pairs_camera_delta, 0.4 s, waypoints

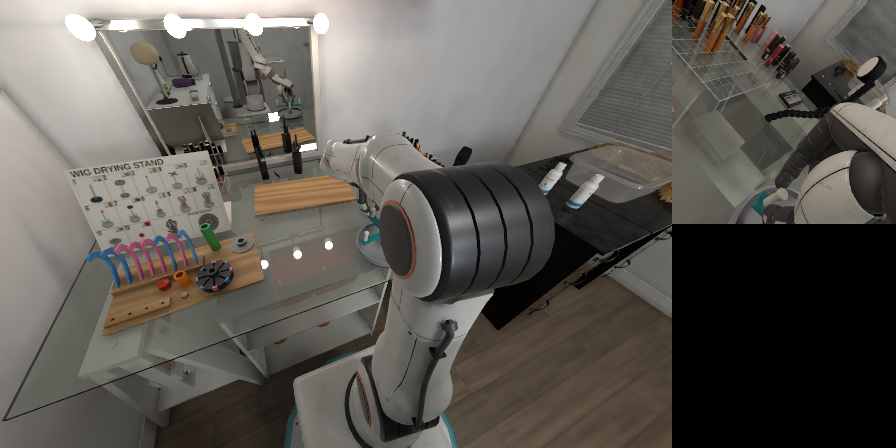R 131 -54 796, 11 71 69, 79 -49 37, 9, tips 21 45 177, 22 88 178, 9 62 99, -14 57 91, -30 56 83. Base. Camera 632, 0 -72 -69

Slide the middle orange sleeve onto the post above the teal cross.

position x=-14 y=-23 z=-27 rotation rx=+0.6 ry=-0.7 rz=+0.0 grip=+14 thumb thumb_x=+0 thumb_y=-12 thumb_z=+0 index index_x=-1 index_y=+12 index_z=+0 middle middle_x=+0 middle_y=+0 middle_z=+6 ring ring_x=+0 ring_y=+0 ring_z=+3 little little_x=+0 little_y=+0 little_z=+1 | base forward=+0 left=+0 turn_left=+0.0
